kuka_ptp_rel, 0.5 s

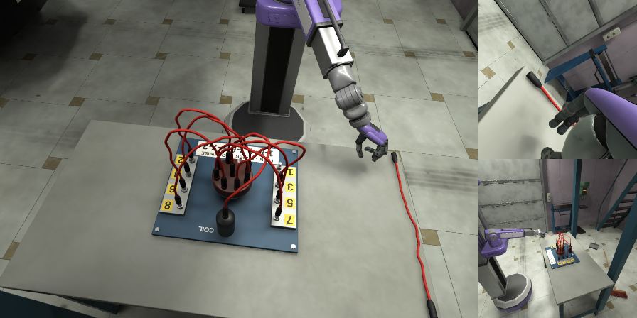R joints -21 73 120 -138 42 91, 661 324 49, 34 4 -94, 16 98 10, 27, tips 16 26 122, 24 69 123, 6 69 123, -8 31 78, -18 33 70. Torso joints 715. Base. Camera 1277 -67 823, -57 -5 -82, -12 99 2

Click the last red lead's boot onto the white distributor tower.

PTP_REL {A1 -5.96, A2 2.38, A3 88.2, A4 -0.64, A5 15.88, A6 9.65}
